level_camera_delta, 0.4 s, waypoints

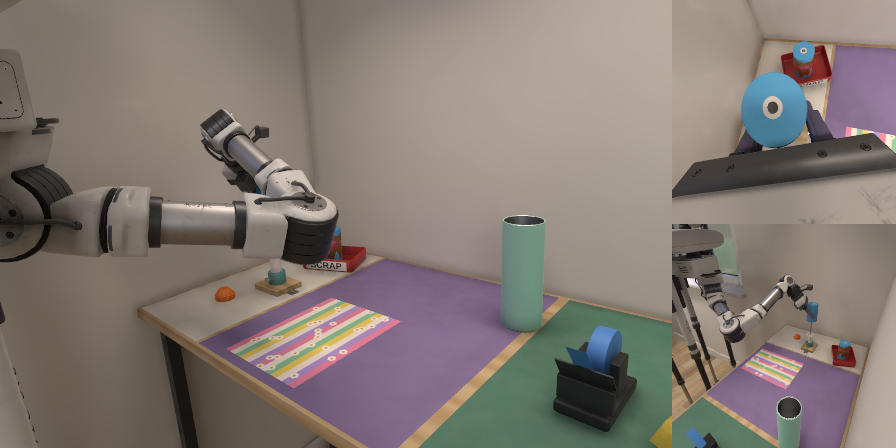R -176 200 1066, 26 75 61, 92 0 -39, 49. Base. Camera 1232, -2 25 97, 100 7 0

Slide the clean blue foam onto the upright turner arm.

R500534500500500500499 B500500500
